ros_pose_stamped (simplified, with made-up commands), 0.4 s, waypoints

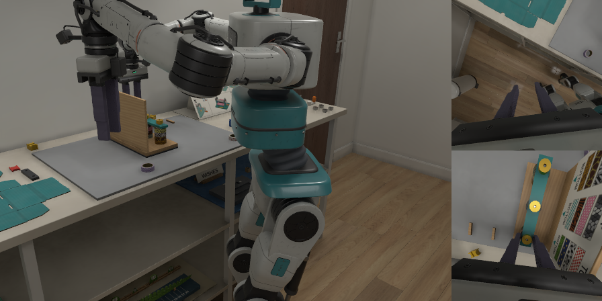R 478 -412 916, 1 0 -100, 72 70 1, 34. L 441 260 1067, 0 0 -100, -26 -97 0, 44. Base. Camera 273 1101 1359, -10 -92 -38, -100 10 2
right_pose: {position: {x: 0.4782, y: -0.4124, z: 0.9156}, orientation: {x: 0.389, y: 0.921, z: 0.003, w: 0.002}}
right_gripper: {position: 0.0344}
left_pose: {position: {x: 0.4408, y: 0.2603, z: 1.0674}, orientation: {x: -0.992, y: 0.130, z: 0.003, w: 0.001}}
left_gripper: {position: 0.0441}
base: {forward: 0.0000, left: 0.0000, turn_left: 0.000}

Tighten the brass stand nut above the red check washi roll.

right_pose: {position: {x: 0.4778, y: -0.4124, z: 0.9155}, orientation: {x: 0.165, y: 0.986, z: 0.000, w: -0.001}}
left_pose: {position: {x: 0.4407, y: 0.2603, z: 1.0672}, orientation: {x: -0.992, y: 0.130, z: 0.003, w: 0.001}}
base: {forward: 0.0000, left: -0.0001, turn_left: 0.000}
